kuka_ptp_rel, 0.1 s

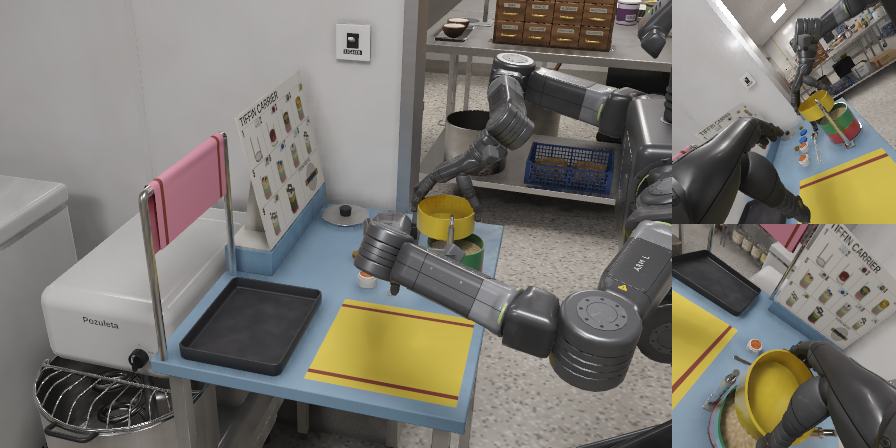R joints 100 27 -93 126 -122 93 -78, 408 -36 989, 2 4 -100, 100 -5 2, 96, tips 15 -19 119, 21 112 120, 4 109 125, -13 106 122, -28 104 102. L joints 68 71 -61 94 143 -64 -71, 449 249 1029, 9 -49 -86, -15 85 -50, 96, tips 15 12 123, 21 -106 124, 4 -106 125, -13 -107 122, -28 -104 102. Torso joints 281. Base. Camera 234 1314 1642, 26 -85 -45, -96 -29 0

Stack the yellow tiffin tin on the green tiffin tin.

R: PTP_REL {A1 -0.16, A2 -0.06, A3 -0.11, A4 1.09, A5 -0.16, A6 0.56, A7 1.02}
